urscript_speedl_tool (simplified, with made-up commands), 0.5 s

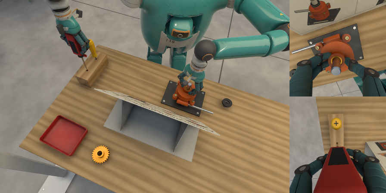R -272 509 527, 2 100 -3, 92 -2 -38, 35, tips 0 -26 145, 12 27 147, -12 26 146. L 220 631 413, 0 100 0, -73 0 68, 32, tips 0 24 145, 12 -24 146, -12 -26 146. Base. Camera 727, 3 87 50, 100 -3 0

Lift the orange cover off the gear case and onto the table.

right: speedl(in_tool([-0.001, -0.001, 0.022, 0.00, 0.00, 0.00]), a=5)
right: rq_move(213)
right: set_thumb([0.000, 0.000, 0.000])
right: set_index([0.000, 0.000, 0.000])
right: set_middle([0.000, 0.000, 0.000])
left: speedl(in_tool([0.000, 0.000, 0.000, 0.00, 0.00, 0.00]), a=5)
left: rq_move(220)
left: set_thumb([0.000, 0.000, 0.000])
left: set_index([0.000, 0.000, 0.000])
left: set_middle([0.000, 0.000, 0.000])
set_base([0.000, 0.000, 0.000])
